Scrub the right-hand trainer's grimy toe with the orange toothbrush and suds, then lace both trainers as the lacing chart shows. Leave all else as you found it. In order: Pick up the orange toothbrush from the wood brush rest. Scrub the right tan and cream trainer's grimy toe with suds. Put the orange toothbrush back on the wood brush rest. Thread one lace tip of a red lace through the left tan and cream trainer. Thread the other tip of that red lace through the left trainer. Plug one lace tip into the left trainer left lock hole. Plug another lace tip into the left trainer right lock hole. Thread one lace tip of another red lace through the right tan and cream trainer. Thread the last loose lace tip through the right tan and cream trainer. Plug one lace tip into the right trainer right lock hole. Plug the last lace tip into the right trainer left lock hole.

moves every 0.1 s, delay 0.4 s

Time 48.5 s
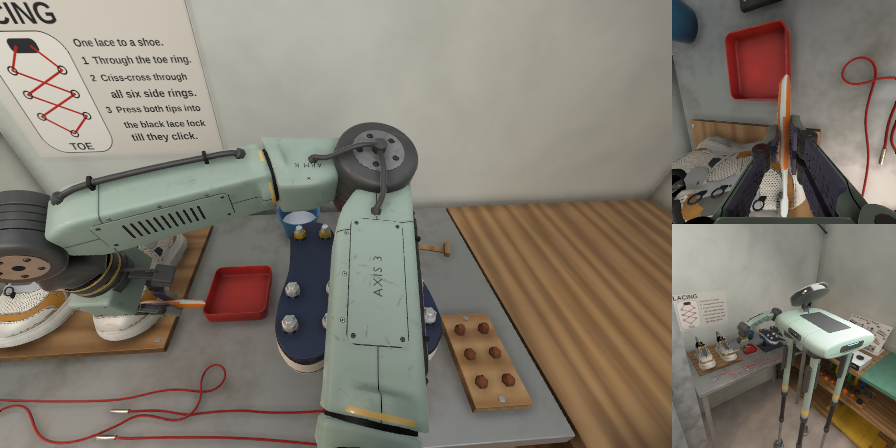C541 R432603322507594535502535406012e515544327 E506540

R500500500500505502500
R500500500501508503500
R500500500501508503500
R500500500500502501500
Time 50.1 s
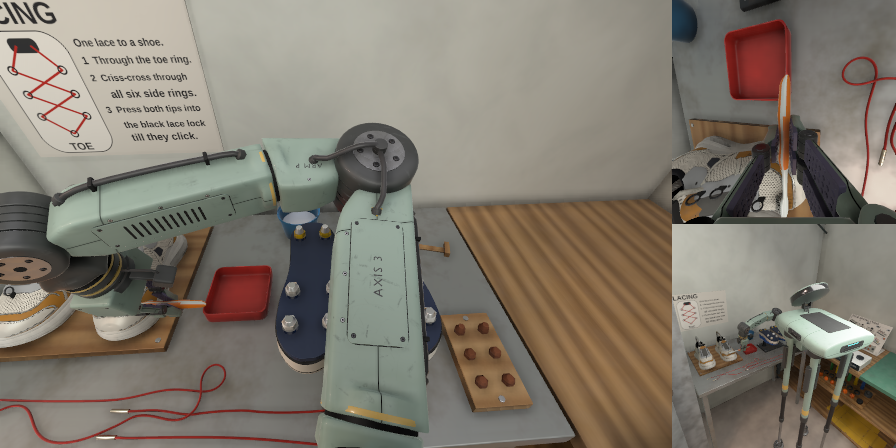C541 R432603322506594535501535406012e515544327 E506540

hold
R500500500499496499500
R500500500499494498500e501498499
R500500501500499499500
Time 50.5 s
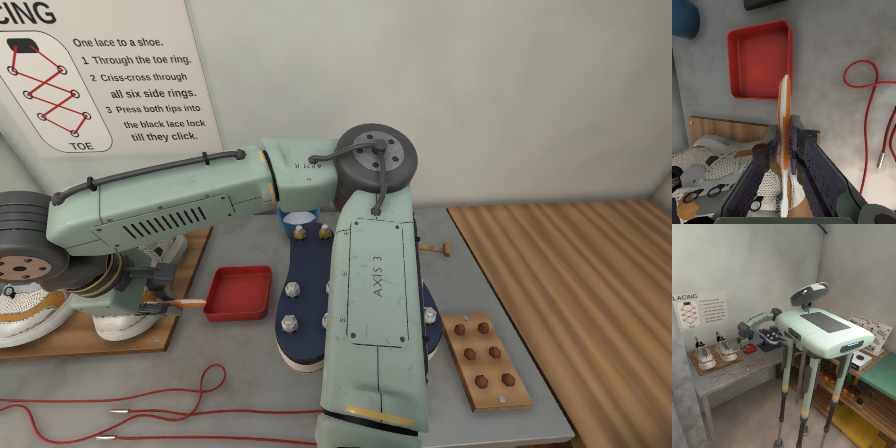C541 R432603322507594535506534406012e515544327 E506540

R500500500501505502500
R500501500501509503500
R500501500500508503500
R500500500500502500500
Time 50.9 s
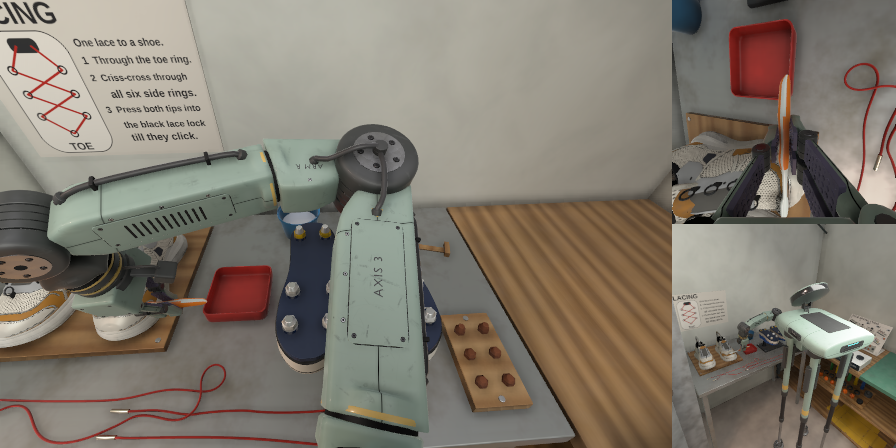C541 R432603322506594534511533406012e515544327 E506540

R500500500500495498500
R500500500500492497500
R500500500499493497500
R500500500500498499500
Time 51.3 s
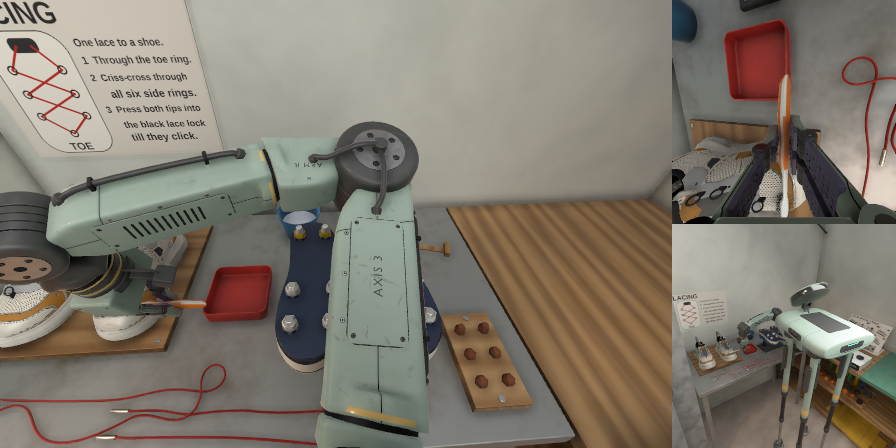C541 R432603322506594534501534406012e515544327 E506540

R500501500500504502500
R500501500501508503500
R500500501500508503500
R500500500500502501500
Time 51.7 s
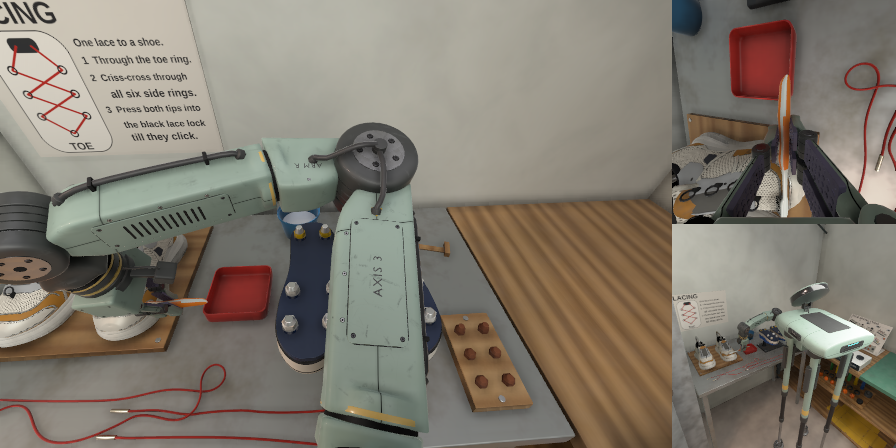C541 R432603322507594535510534406011e515544327 E506540

R500500500500495498500
R500500500500492497500e499497499
R500500500499493497500
R500500500500498499500
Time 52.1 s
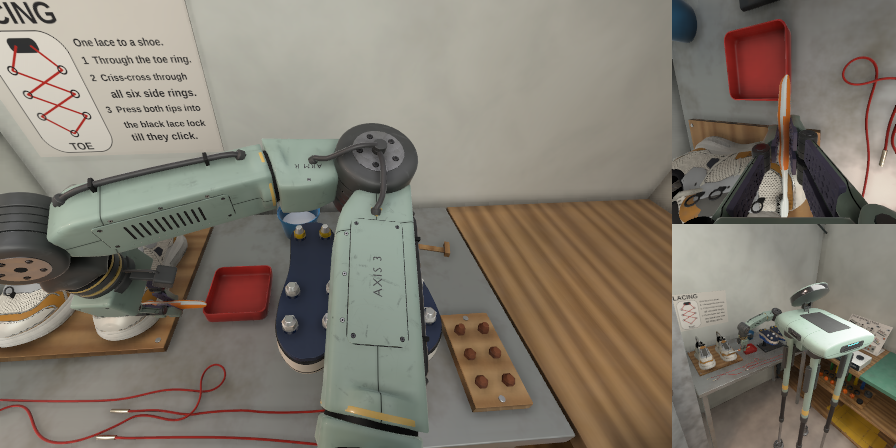C541 R432603322507594535502534406011e515544327 E506540

R500500500500505502500
R500500500500508503500
R500500500500508503500
R500500500500502500500
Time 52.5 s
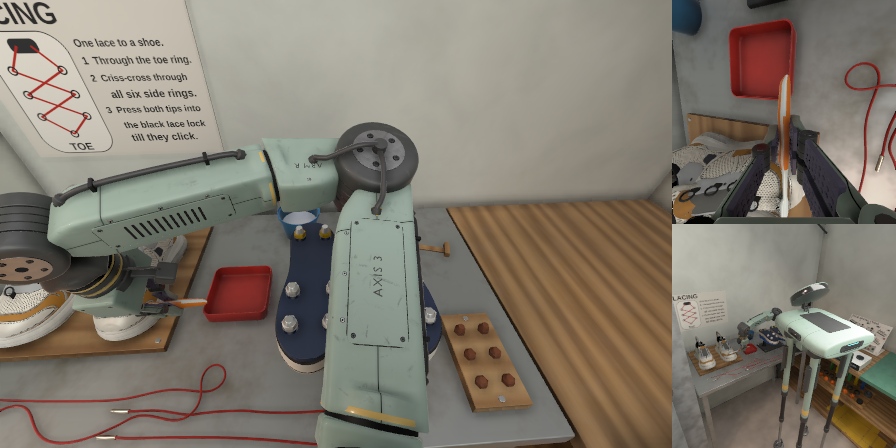C541 R432604322507594535510534406011e515544327 E506540

R500501500500495498500
R500501500500491497500
R500500500500492497500
R500500500500498499500
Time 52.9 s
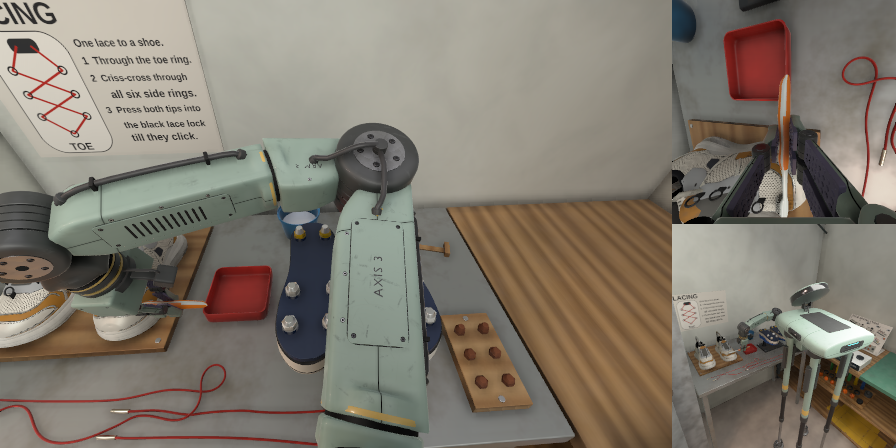C541 R432604322507594534501534406011e515544327 E506540

R500500500500505502500
R500500500500509503500
R500500500501508503500
R500500500500501501500
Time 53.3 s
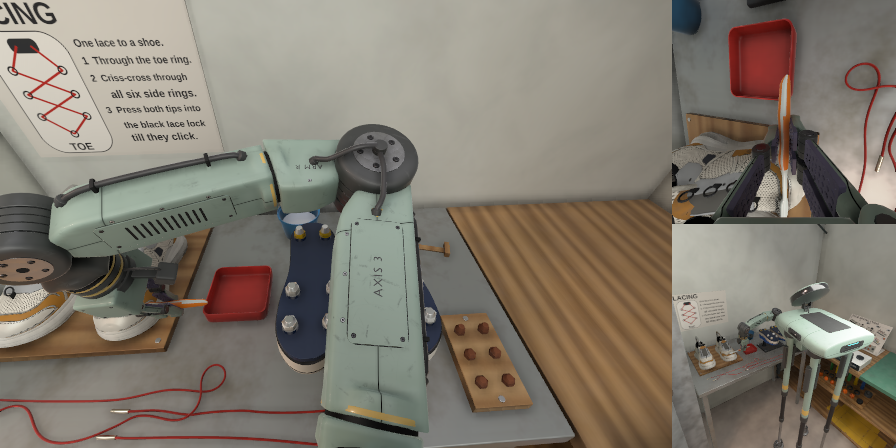C541 R432604322507594535511534407011e515544327 E506540

R500500500500495498500e500498499
R500500500499492497500
R500500500499492497500
R500500500500498499500
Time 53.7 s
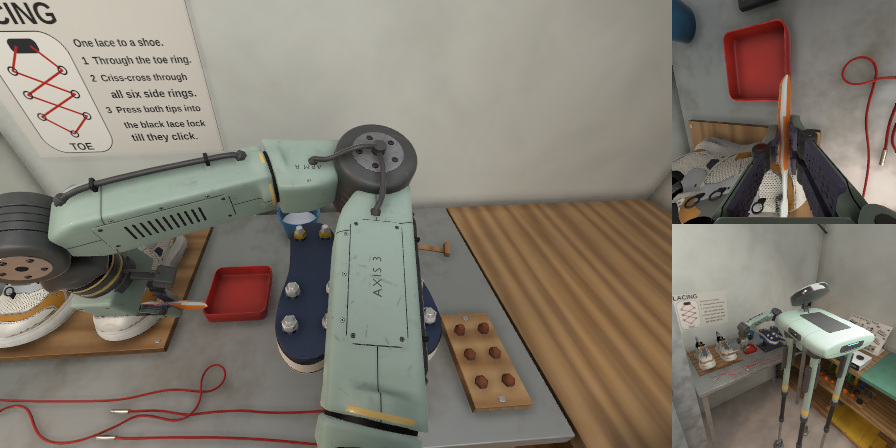C541 R432604322507594534501534406011e515544327 E506540

R500501500501505502500
R500501500501509503500
R500500501500508503500
R500500501500502500500
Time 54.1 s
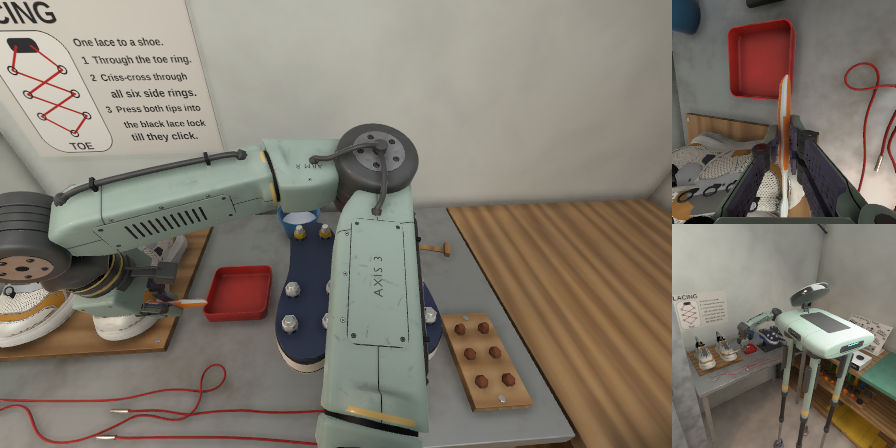C541 R432604322507594534511533406011e515544327 E506540

R500500500500495498500
R500500499500491497500
R500500500499492497500e500498499
R500500500500499499500
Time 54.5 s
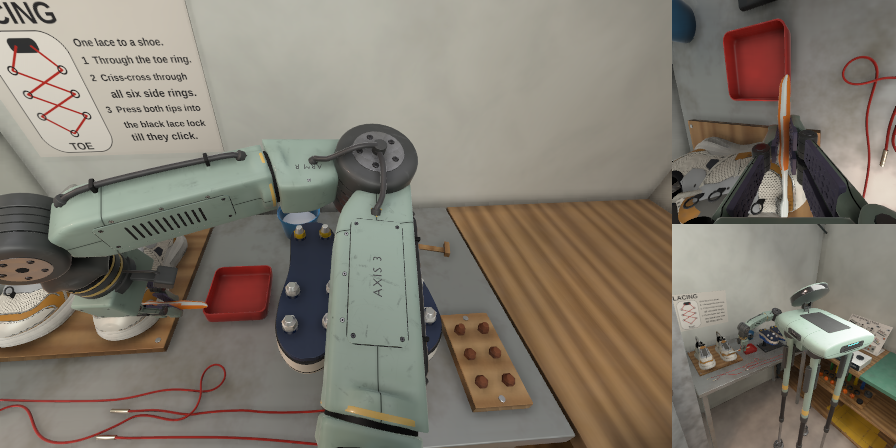C541 R432604322507594534501534406011e515544327 E506540

R500501500500505502500
R500501500501508503500
R500500501501508503500
R500500500500502500500
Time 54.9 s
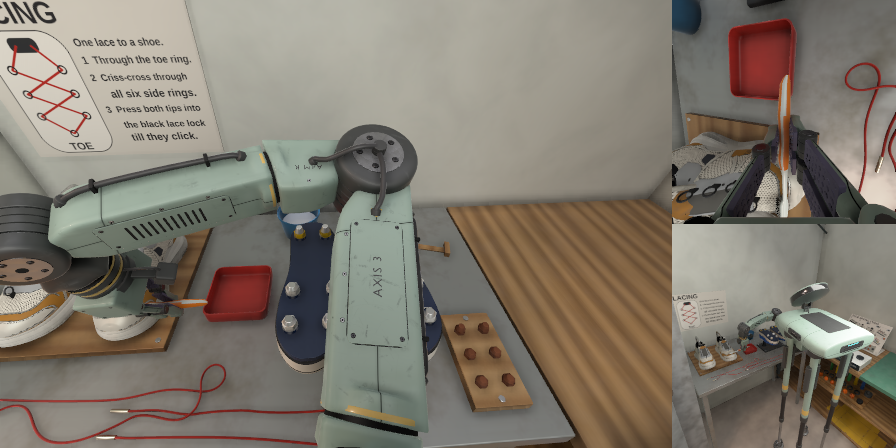C541 R432604322507594535511534406011e515544327 E506540

R500500500499495498500
R500500500499492497500
R500500500500492497500
R500500500500498499500
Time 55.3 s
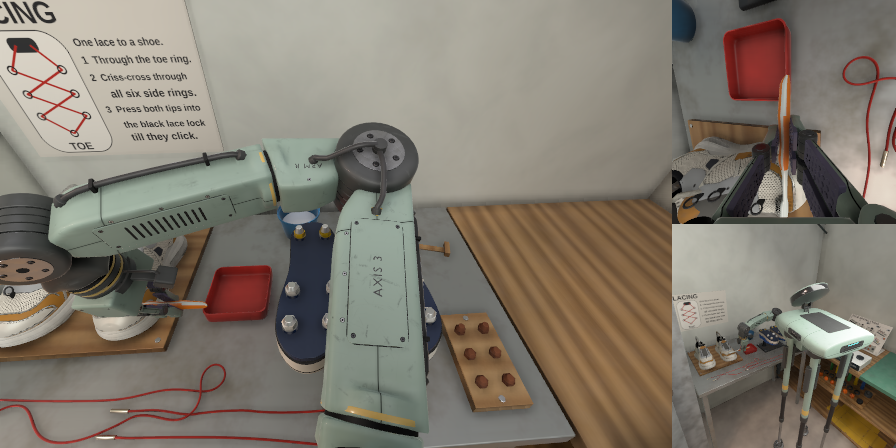C541 R432604322506594535503535406011e515544327 E506540

R500499500500504502500
R503493499500505502500
R508487497
R519487496e519492494
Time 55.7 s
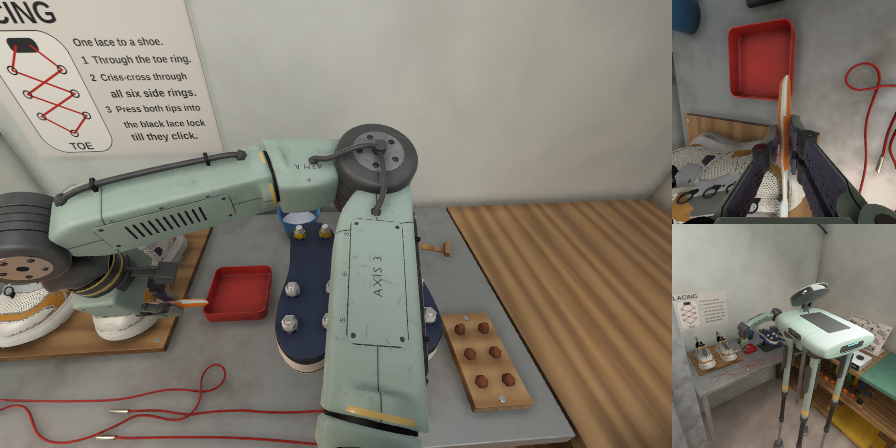C541 R432604322507594534511534406011e515544327 E506540

R530491495e530495493
R535494494e535498492
R533495494
R521497497
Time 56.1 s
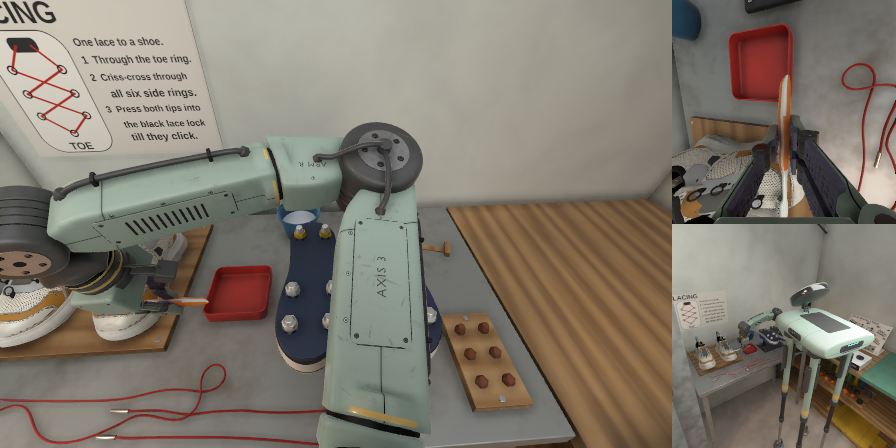C541 R434601321506594534506534406011e517543326 E506540

hold
hold
hold
R498495523500500495500
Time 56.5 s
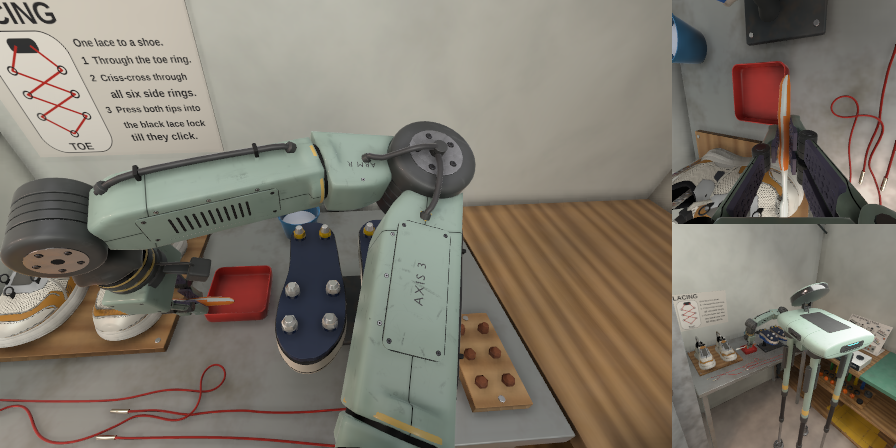C541 R447598319506594535506534406011e530542323 E506540

R495490546499499491500
R494489557498498488500e482494503
R494489555499498489500e478492502
R494488554500498489500e475494503
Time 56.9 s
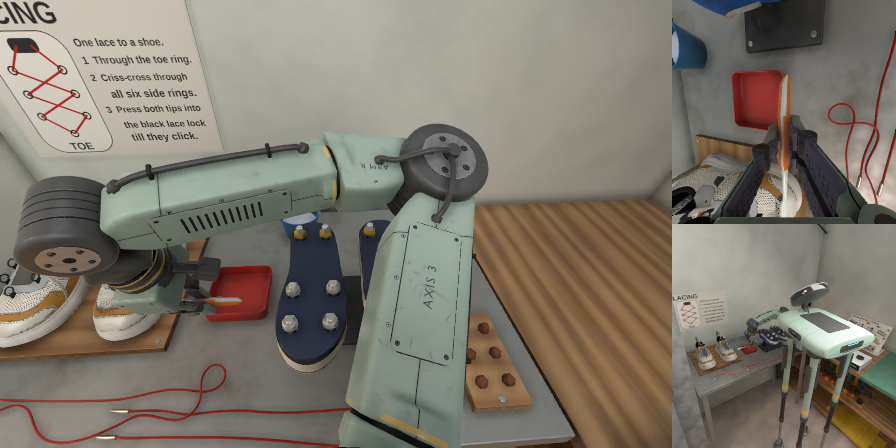C541 R449598319507594534506534406011e532543323 E506540

R495488555500498489500e472496503
R498488557500498488500e471497503
R503487555499498488500e472497502
R512486553499498487500e476497501
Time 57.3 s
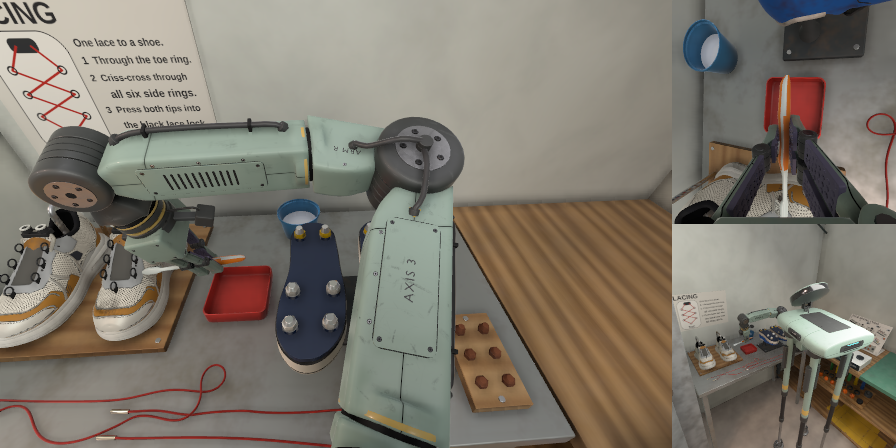C541 R447594337519593532512530405011e525541324 E506540

R522486550499498486500e482497500
R532487542499498486500e493496498
R541486536498498486500e502495497
R548486530498498487500e511494496
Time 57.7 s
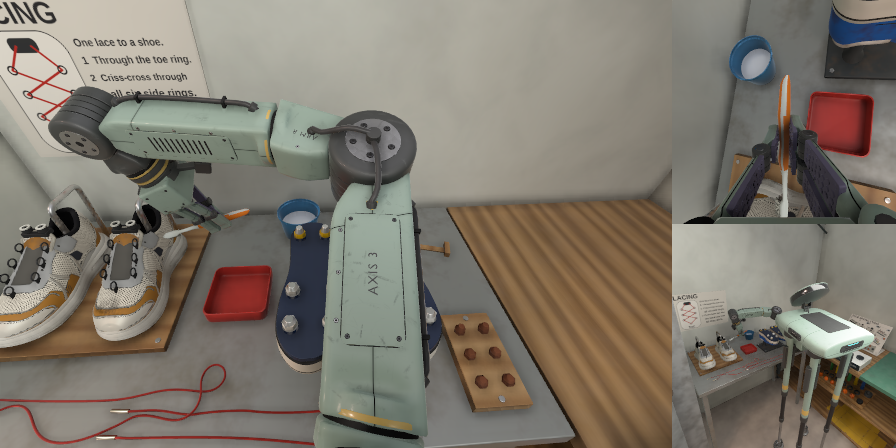C541 R446588363535589530520524405011e513540325 E506540

R552487525498498488500e516493496
R553488523498498488500e518493495
R552488522497499488500e516495495
R552488521497499488500e514495496
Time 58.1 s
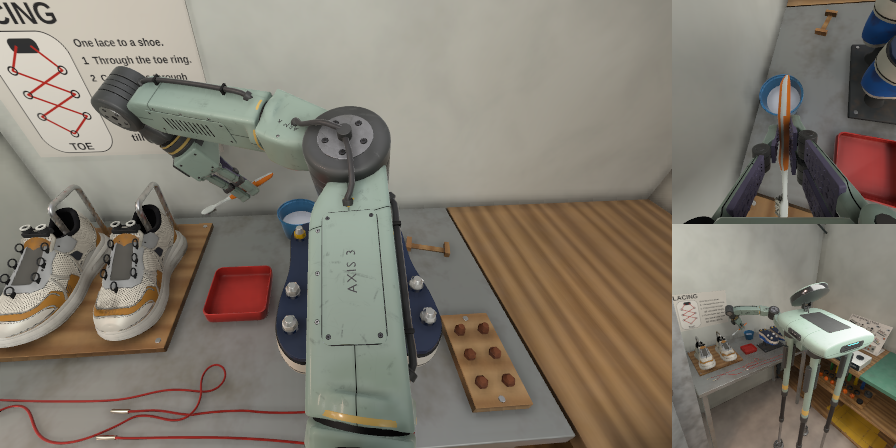C541 R459583382552581528526516405011e508538325 E506540

R551491520497499489500e514496496
R537506515498499492500
R522520509499500495500
R509519504
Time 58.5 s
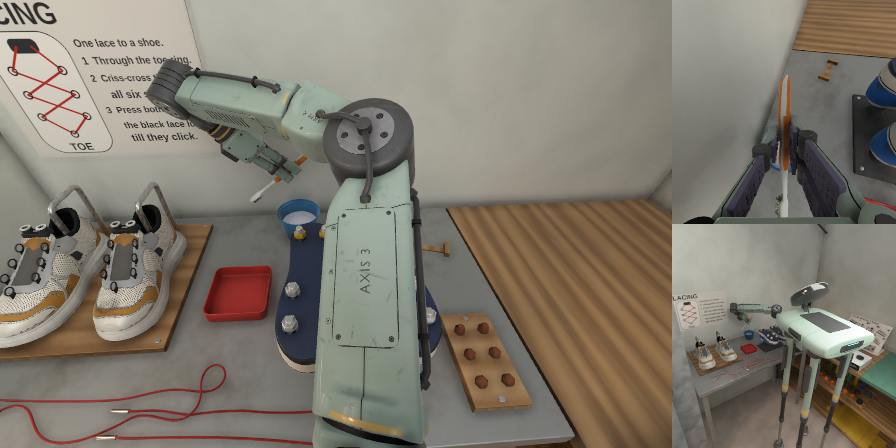C541 R481577392564572526531507405011e515536323 E506540

hold
hold
hold
R497508503
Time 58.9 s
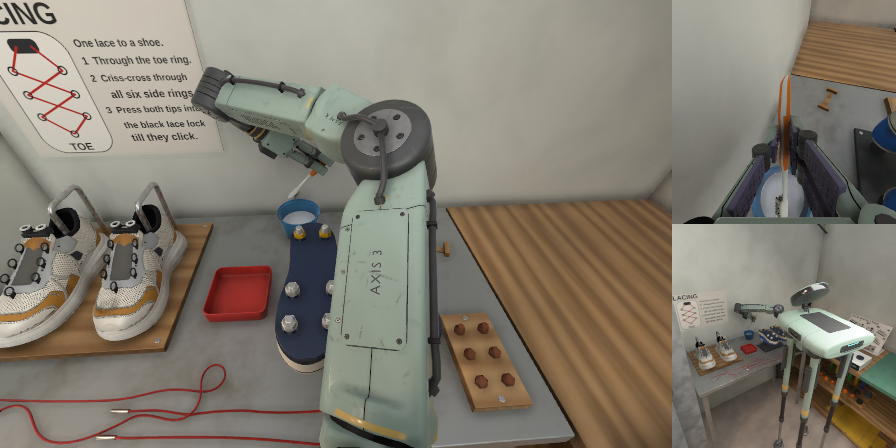C541 R497579398572565524532500405011e520537323 E506540

R495516506
R494523504
R495524499
R495526496e500508503
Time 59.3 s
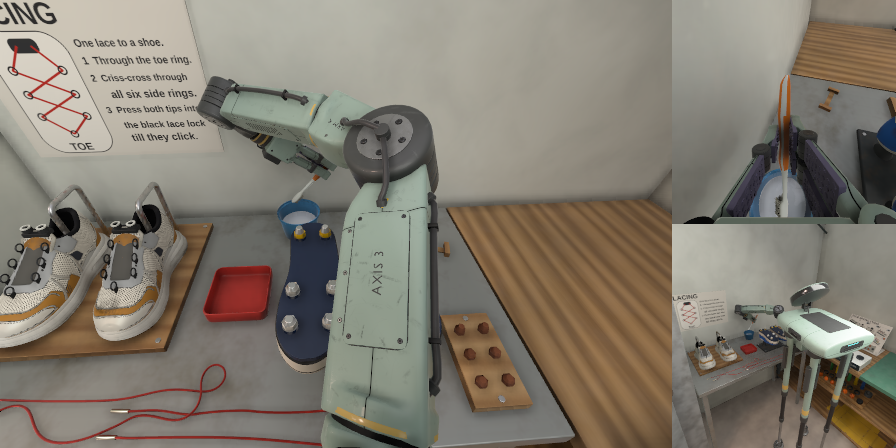C541 R498581399573564524532500405011e520538323 E506540

R495525496
R495526496
R495524497
R497515500
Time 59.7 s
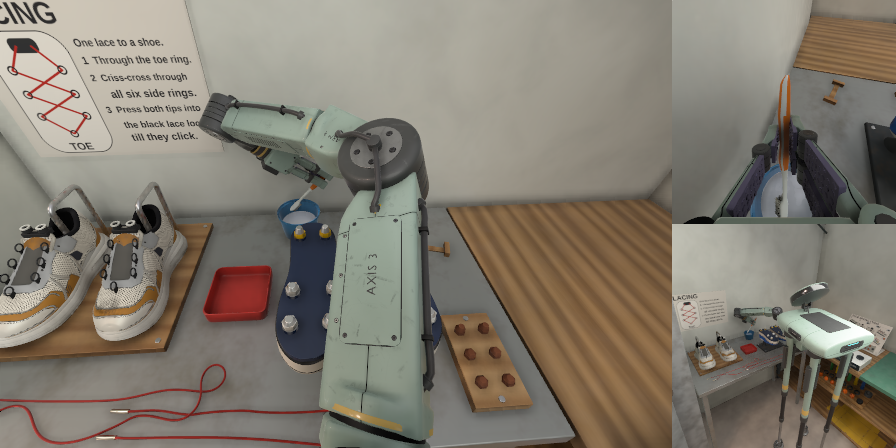C541 R496590400573564524532500405011e519543326 E506540

R498505503
R499500504
R498499504
R498499505
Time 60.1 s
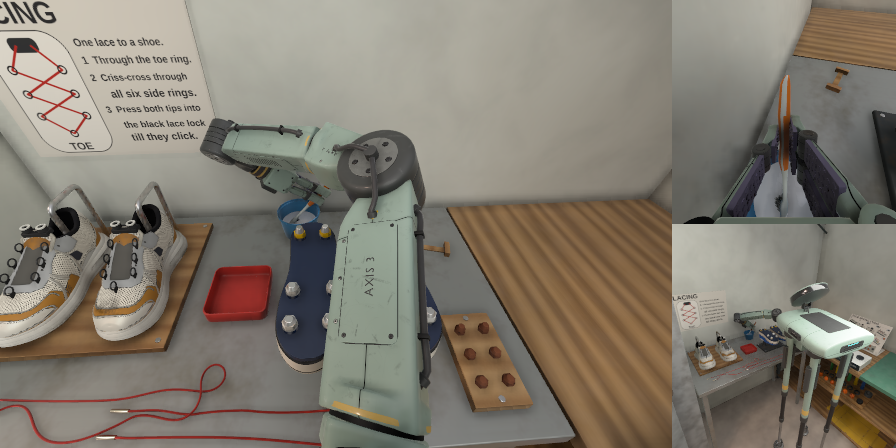C541 R494600398573564524532500405011e519547327 E506540

R499500505
hold
hold
hold
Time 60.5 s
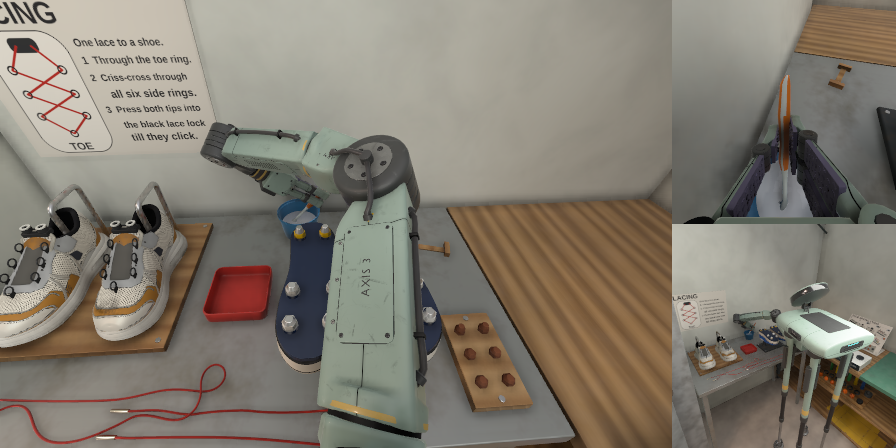C541 R493601400572565524532500405011e517548328 E506540

R502487500
R505475500
R507469500e503482493
R507471500
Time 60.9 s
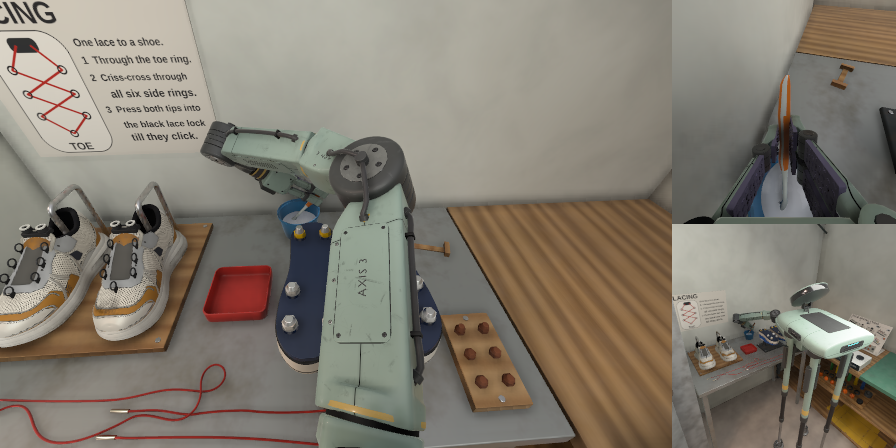C541 R492602401572565524532500405011e516549328 E506540

R506471500
R503473497
R491481483500501503500
R477491468500502508500e506489494
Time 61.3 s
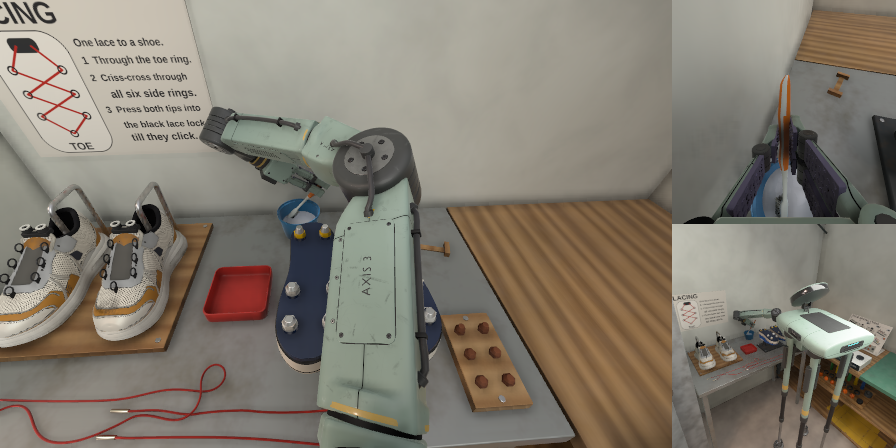C541 R494593401572565524532500405011e517544327 E506540

R467498459499503510500e504491495
R464502456498504511500e501493497
R461505455498504512500e499494497
R462505455497504512500e498495498
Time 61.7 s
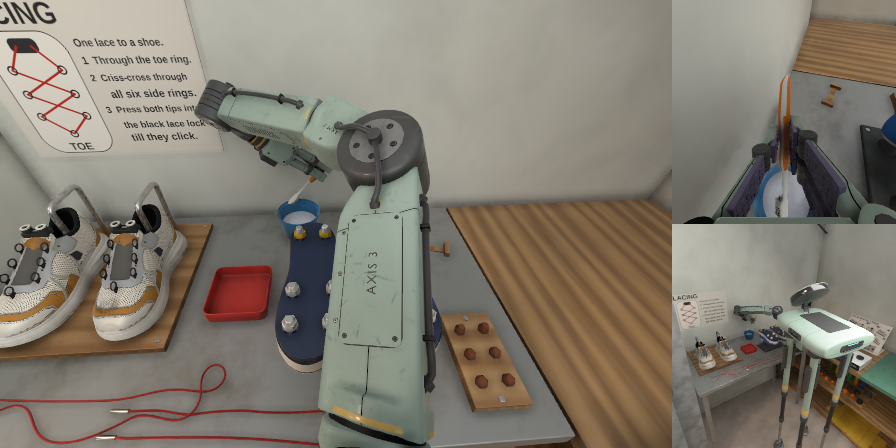C541 R494583398571566524531500405011e519539324 E506540

R462505454497505512500e497497499
R462504455497505511500e496499500
R461505454497504511500e494502502
R461505454497504512500e494502502
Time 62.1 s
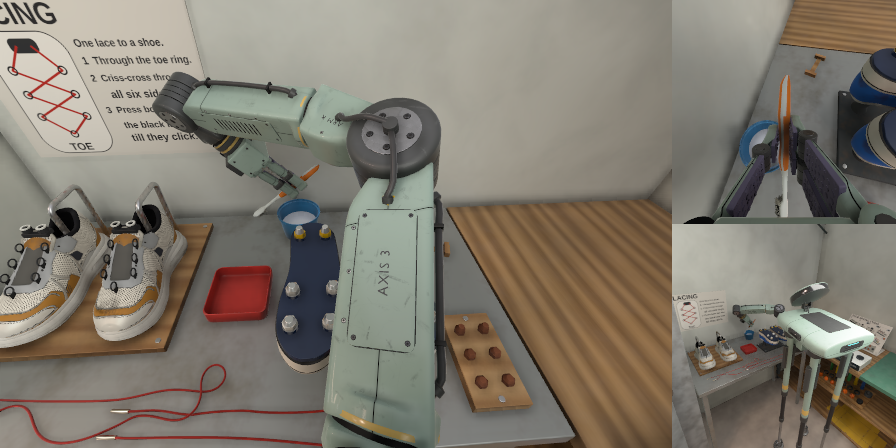C541 R480583380561577521527505404011e520535322 E506540

R462505455497505512500e493502502
R462504455497505512500e491503503
R461504454496505511500e489503503
R462504454496505511500e488503503
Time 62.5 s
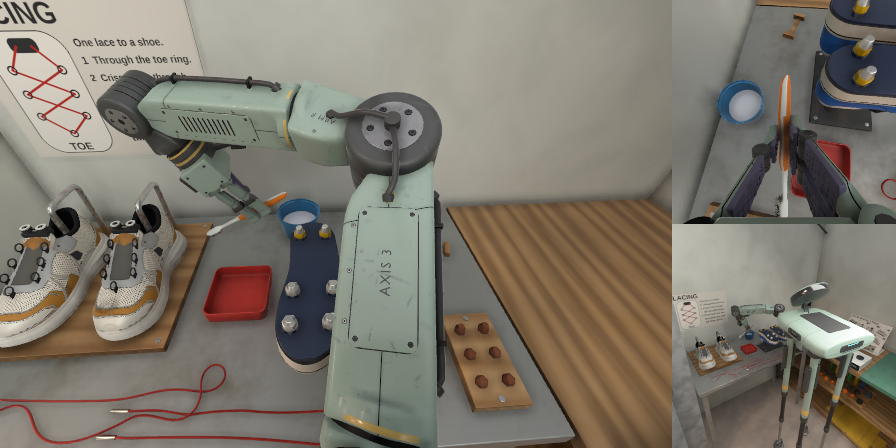C541 R463584361549586515521505402011e519534322 E506540

R461505454496505511500e487503503
R463507458496504511500e487504503
R472518468497503509500
R483527480498502505500
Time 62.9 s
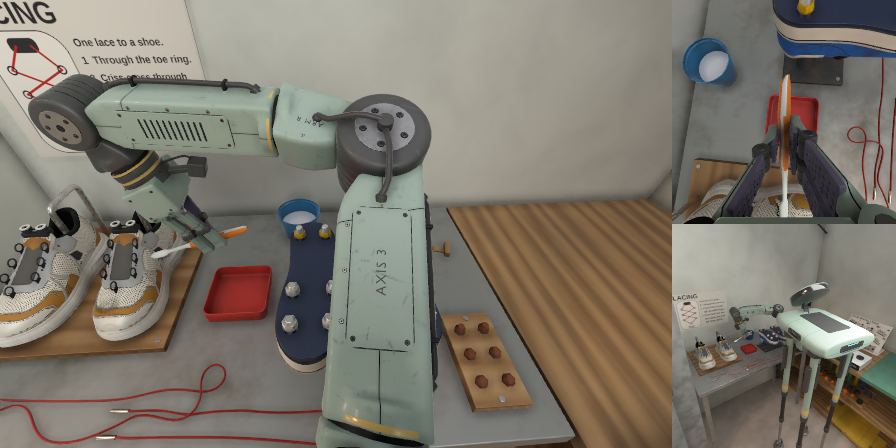C541 R449586344536593510515505401011e515535322 E506540

R493521492
hold
hold
R500500499500500501500
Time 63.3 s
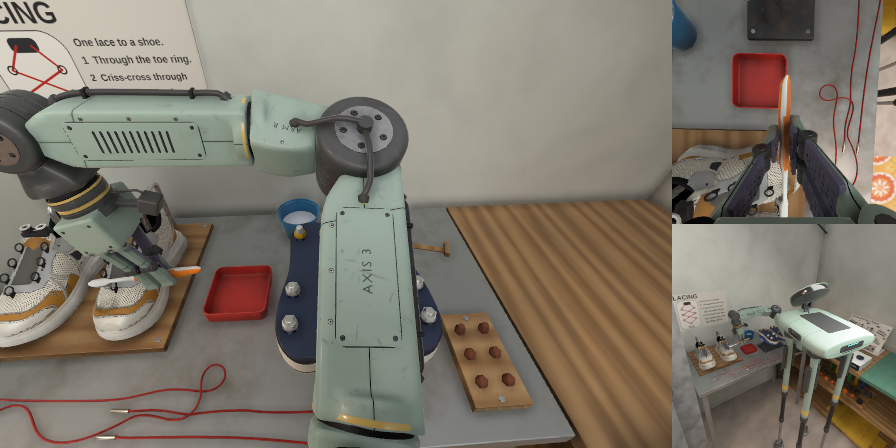C540 R433590324521598504508502400011e510536324 E506540

hold
R500500500
hold
hold
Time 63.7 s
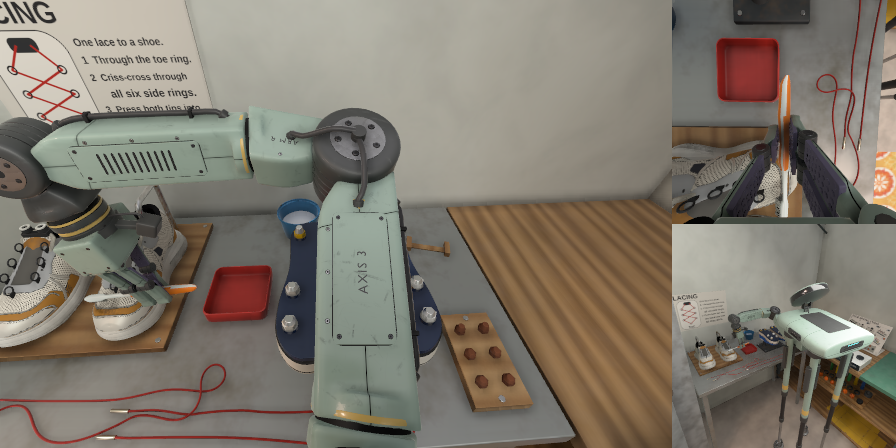C541 R431595322520598503507501400011e509539325 E506540

R502509502
R504516504
R504515504e504504502
R502508501
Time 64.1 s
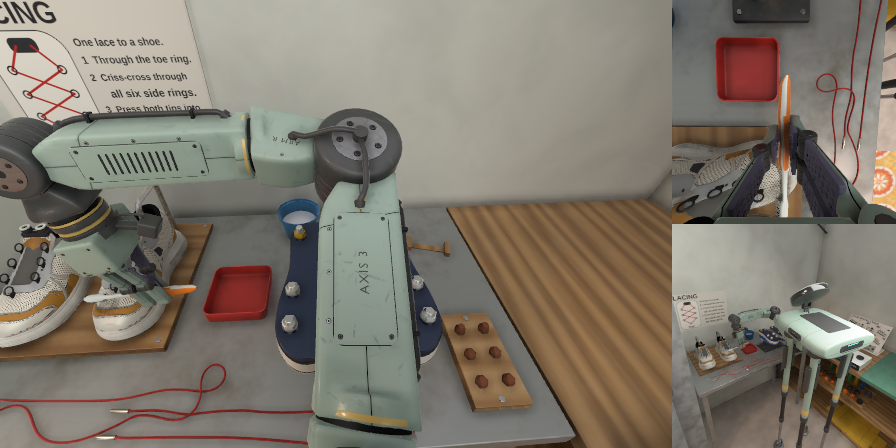C541 R431595322519598503507502400011e509539325 E506540

R501504499
R500504499500501500500
R497503498500505502500
R495502497500507502500
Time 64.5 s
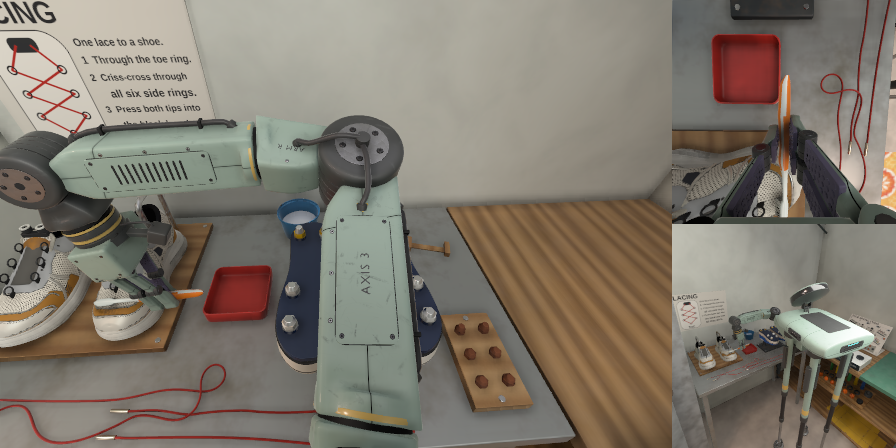C541 R432600323519598503506501400011e511541326 E506540

R498501500500501500500
R504500503500494498500
R508499505500490496500
R507499504500491496500
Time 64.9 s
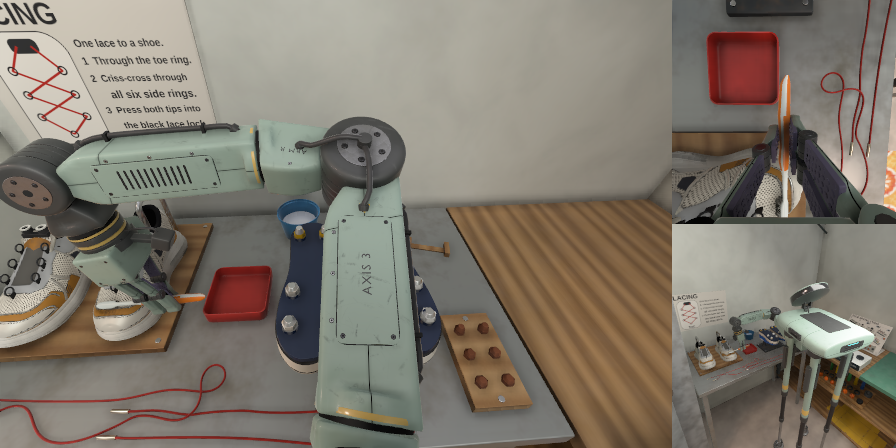C541 R432602323518598502504502400011e511542326 E506540

R501500501500499499500
R496501497500506502500
R493502495500510503500e499498499
R493502495500509503500e499498499
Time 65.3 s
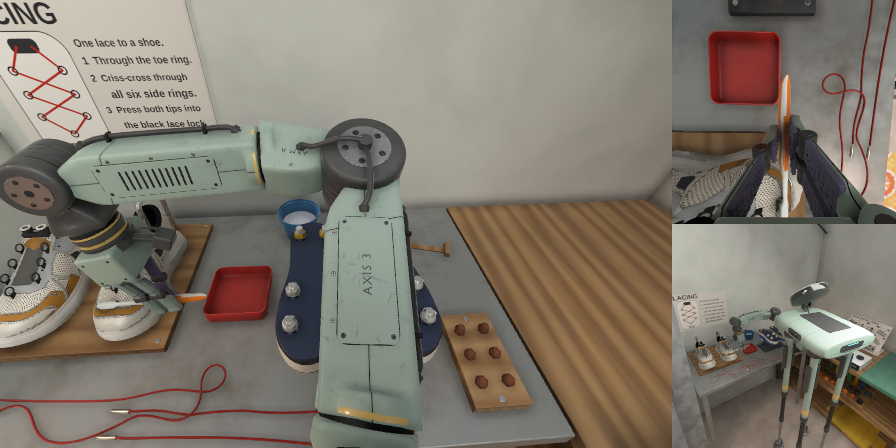C541 R433602324519598503509501400011e511543326 E506540

R498500499500502501500e500498499
R504499503500494498500
R507499505500490496500
R507499505500491496500
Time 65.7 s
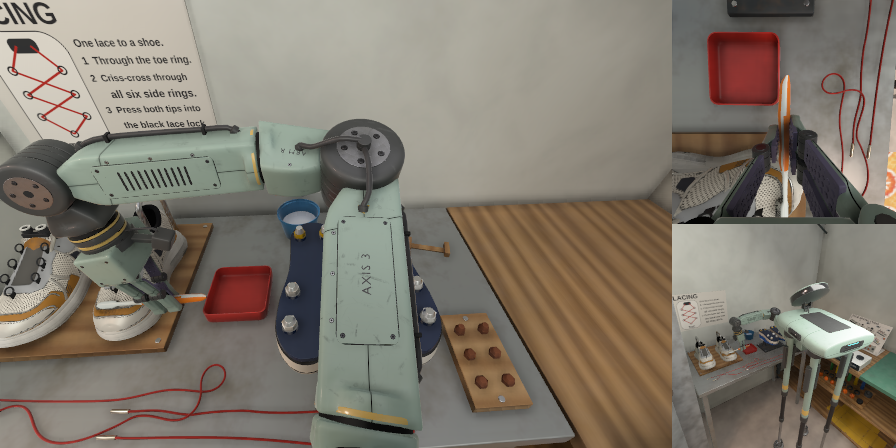C541 R432602323518598502504501400011e511542326 E506540

R502500501500498499500
R496501497500506502500
R493502495500510504500
R493501496500509504500
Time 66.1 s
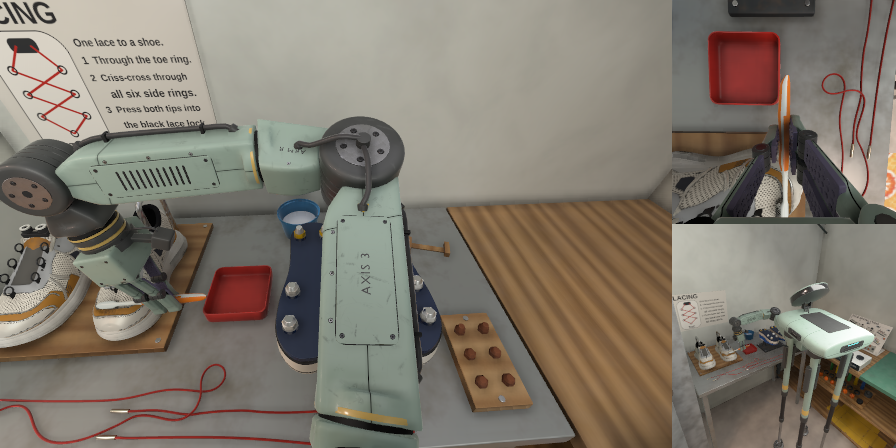C541 R433602323520598503509501400011e511542326 E506540

R499500499500502501500
R504499503500494498500
R507499505500490496500
R506499504500491496500e500497499
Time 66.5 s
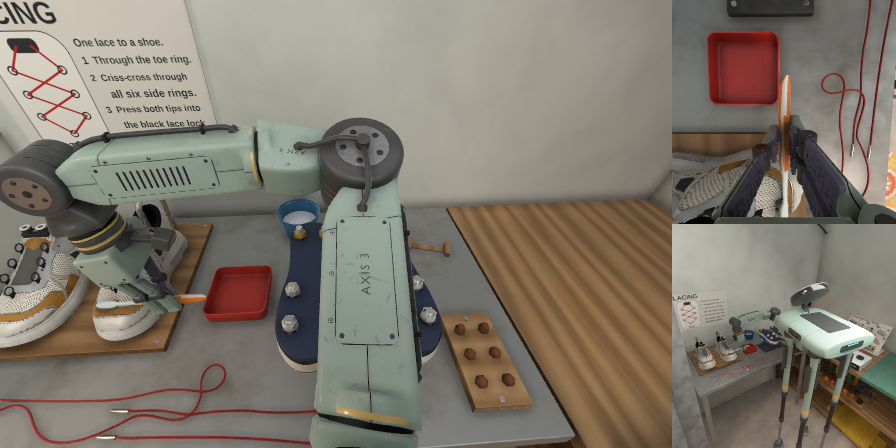C541 R432602323519598502504501400011e511542326 E506540

R502500500500498499500
R496501497500506502500
R493502496500510503500
R493501496500509503500
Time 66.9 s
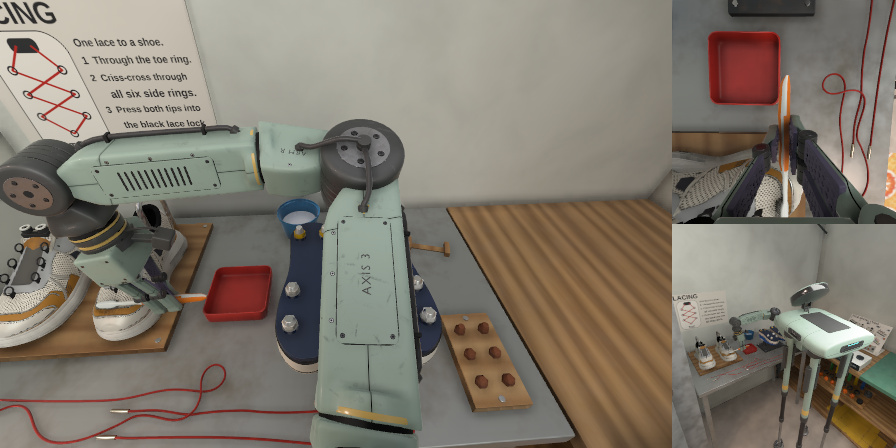C541 R433602324520598503509501400011e511543327 E506540

R499500499500502501500
R504499503500494498500
R507499505500490497500
R506499504500491497500
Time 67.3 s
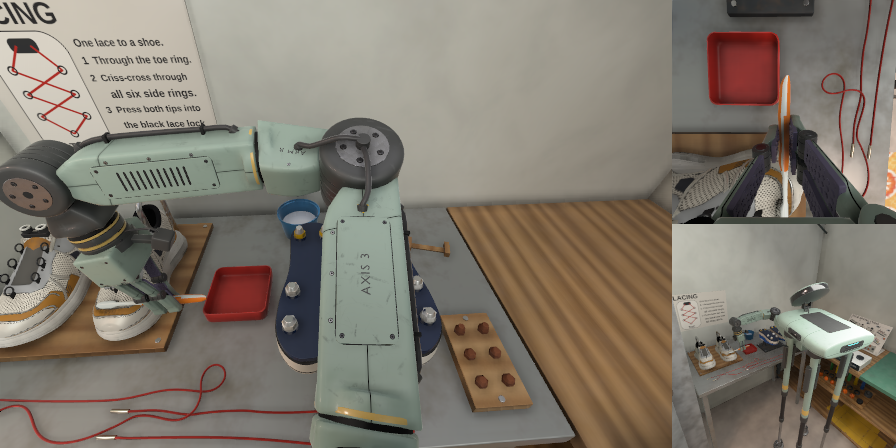C541 R432602323519598502504501400011e511542326 E506540

R502500500500498499500
R496501497500506502500e500497499
R493502495500510503500e500497499
R493501496500509503500e500499500
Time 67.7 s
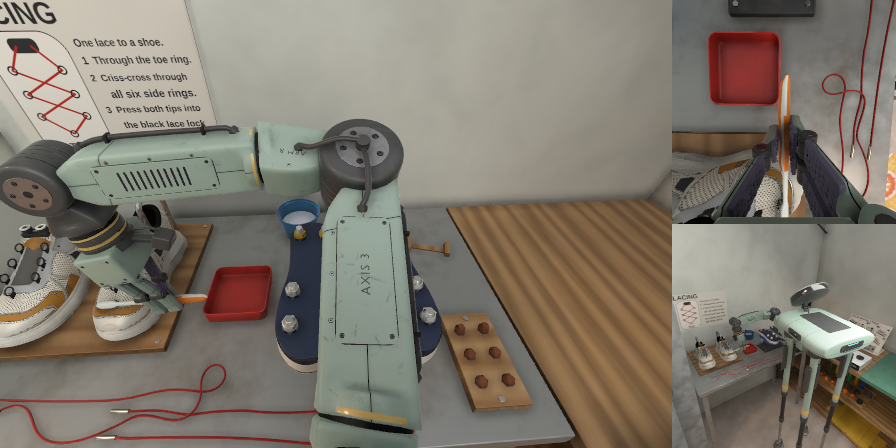C541 R432602323519598503507501400011e511543327 E506540

R498500500500501501500e501501500
R504499503500494498500e501500500
R508499504500491497500e501500500
R507499504500491497500e501499500
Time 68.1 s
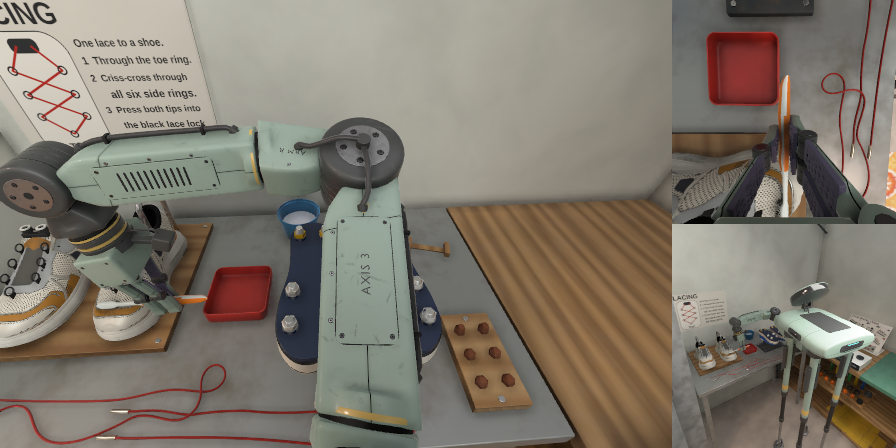C541 R432602323519598502504502400011e511542326 E506540

R501500501500498499500
R496501497500506502500
R493502495500510503500
R494502496500509503500
